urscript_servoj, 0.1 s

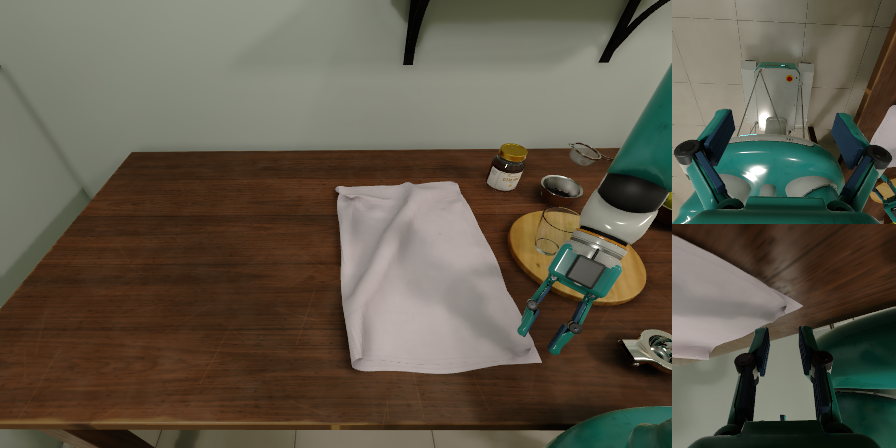R joints 108 19 134 26 50 -3, 62 -376 47, 42 49 -76, -76 65 0, 31. L joints -37 36 91 -17 67 46, 438 -35 232, 0 0 -100, 0 -100 0, 96. Torso joints 503. Camera 357 -134 506, 1 -72 -69, -100 0 -1
servoj([1.8917, 0.3354, 2.3386, 0.4563, 0.8689, -0.0580]) # right
rq_move(173) # right
servoj([-0.6530, 0.6230, 1.5834, -0.2998, 1.1704, 0.8027]) # left
rq_move(0) # left
set_torso([0.503])

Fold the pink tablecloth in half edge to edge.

servoj([1.8945, 0.4003, 2.3236, 0.4870, 0.8281, -0.0874]) # right
rq_move(181) # right
servoj([-0.6513, 0.6224, 1.5839, -0.2995, 1.1698, 0.8010]) # left
